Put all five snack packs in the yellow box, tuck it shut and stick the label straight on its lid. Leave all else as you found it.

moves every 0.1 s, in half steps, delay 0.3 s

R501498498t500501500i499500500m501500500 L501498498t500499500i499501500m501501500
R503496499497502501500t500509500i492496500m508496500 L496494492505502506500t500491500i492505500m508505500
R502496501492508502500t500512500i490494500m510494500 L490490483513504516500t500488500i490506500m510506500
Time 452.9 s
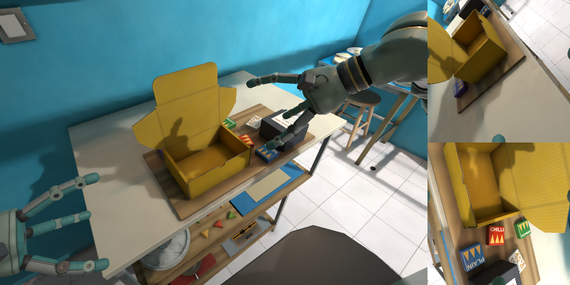C543 R532572347432567530514472595142t500418647i571541647m429541647e631566344 L442593296574542553547525415142t500582647i571459647m429459647e405528207

R502494504488512504500t500511500i491494500m509494500 L477482470526508530500t500489500i490505500m510505500
R502492504485514504500t500507499i491495499m509495499 L466478458538512543500t500492500i490505500m510505500
R503492507482516505500t500506500i491495500m509495500 L457474449548518554500t500494500i490505500m510505500
R503492509478520507500t500505500i491495500m509495500 L456474448554522563500t500495500i491506500m509506500
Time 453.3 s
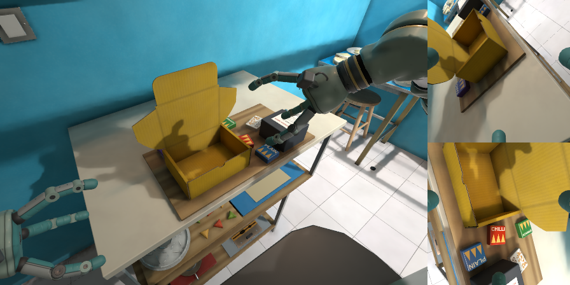C543 R532571347433568530517475595124t500430647i561535647m439535647e630566345 L440592294572544554543534416124t500570647i561465647m439465647e405527202

R503492514474524506500t500506500i490494500m510494500 L458474452556524567500t500495500i491506500m509506500
R505490518471526507500t500507500i496498500m504498500 L462478457558526568500t500493500i497502500m503502500e513544410
R506492519471528507500t500508500i496498500m504498500 L467480463558528568500t500492500i496502500m504502500e512556419
R507494522468530507500t500508500i498498500m502498500 L473482469555530569500t500492500e511564427
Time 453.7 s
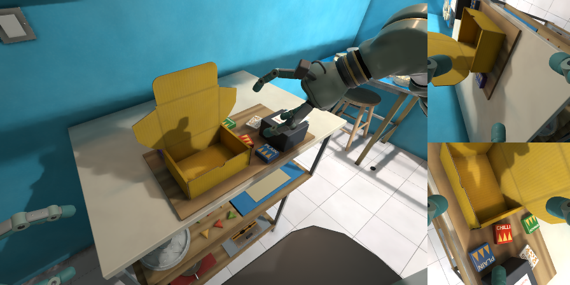C543 R532570349433569529528488595102t500437647i549529647m451529647e629567345 L432588285562550561515568429101t500563647i549472647m451472647e407530186

R507496522467532509500t500503500i489494499m511494499 L478482475553532568500t500497500i489506499m511506499e508564445
R507496522466534508500t500499500i499499500m501499500 L482484483552534569500t500500499i499501500m501501500
R507498522466534508500t500498500i499500500m501500500 L488484489550536568500t500498500
R507502522467534506500t500502500i504502500m496502500 L493486495550536568500t500498500
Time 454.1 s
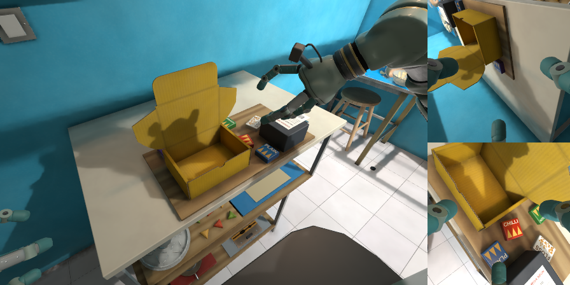C543 R533570353435571527545507589087t500446647i544525647m456525647e628567346 L426585280552551568472586457087t500554647i544475647m456475647e410541172

R508504520468534507500t500503500 L497486498548538569500
R508506520468536507500 L499486502546540570500
R508506517468534507500 L501488506542542570500
R506508516469534506500 L503490509537540566500
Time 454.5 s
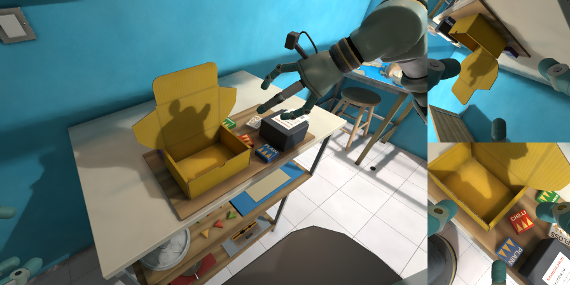C543 R534570356437574525561527575088t500447647i544526647m456526647e627568346 L424583280547550573433574493088t500552647i545474647m455474647e410549167

R504510515469532506500 L502492511534540567500
R503512517469534506500 L502494516530542569500
R503510517469534506500 L502494518528544572500
R502510518469536506500 L505496525527548574500
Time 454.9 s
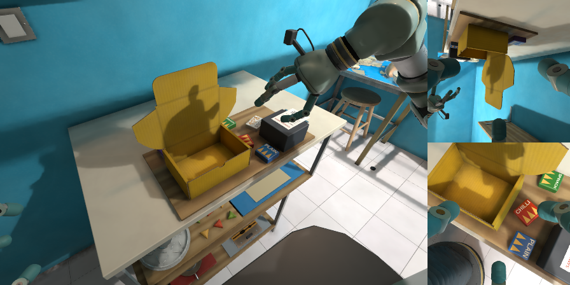C543 R535572360439576523573542554088t500448647i545526646m455526646e626569346 L423581282544551574412539526088t500552647i545474647m455474647e409562169

R502510518469536506500 L505496528524550575500
R501510520469538506500 L506498531519550576500
R502508518469536506500e481514506 L506496533516550576500
R500506517472534505500 L509494537513550577500
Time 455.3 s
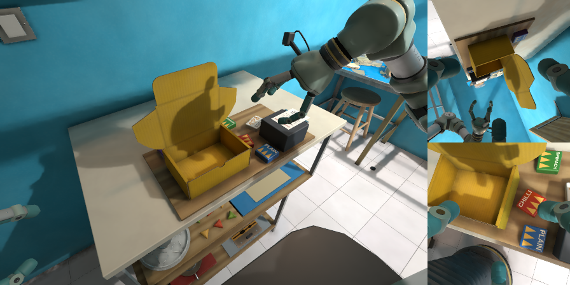C543 R535574363441578522580552529088t500448647i545526646m455526646e625571347 L423581286541558571416493554088t500552647i545474647m455474647e406572178

R500506514475532505500 L507492539510552577500
R498506513476532503500 L506488541506552579500
R499504512476530503500 L505484539503550577500
R499502509481524504500 L503480538501546573500
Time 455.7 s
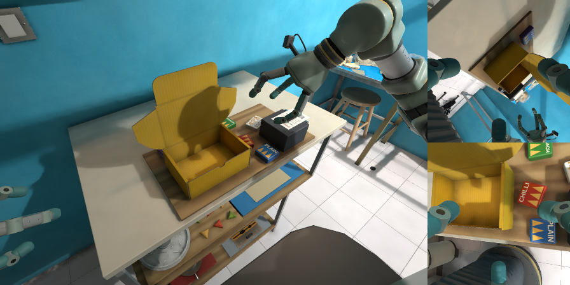C543 R535576366443580520582558502088t500448647i545526646m455526646e622573348 L424581292533569565448456573088t500552647i545474647m455474647e403574192

R501500506486520503500 L500478532499540565500
R502500504487516501500 L499478523500530553500
R501498503490514500500 L500482514500522539500
L500488507500512522500
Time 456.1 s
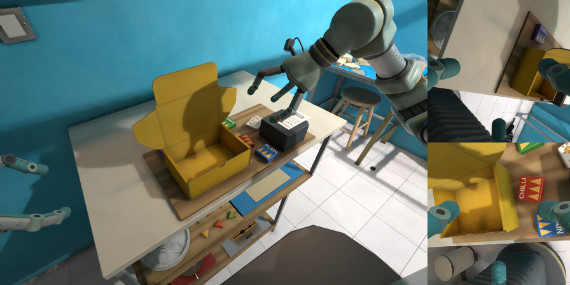C543 R534577368445581519579558482088t500448647i545526646m455526646e620574349 L424579299517579558494442581088t500552647i545474647m455474647e400568206

R501498498497504501500
R501498498
hold
hold
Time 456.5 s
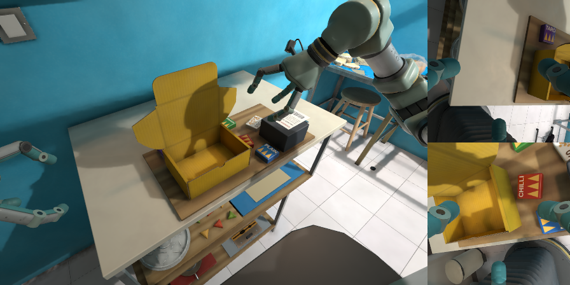C543 R534577369446582518578557474088t500448647i545526646m455526646e619574349 L423577301509582557513443581088t500552647i545474647m455474647e400565210

hold
hold
R502496497 L502496497
hold
R502494497
R502496497
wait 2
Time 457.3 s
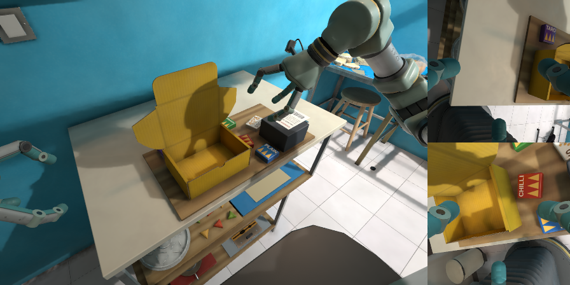C543 R534577369446582518578557474088t500448647i545526646m455526646e619573349 L423577301509582557512443581088t500552647i545474647m455474647e400565210

B501498501
B506489503
B513474506
L507498505 B520460509
B524452510
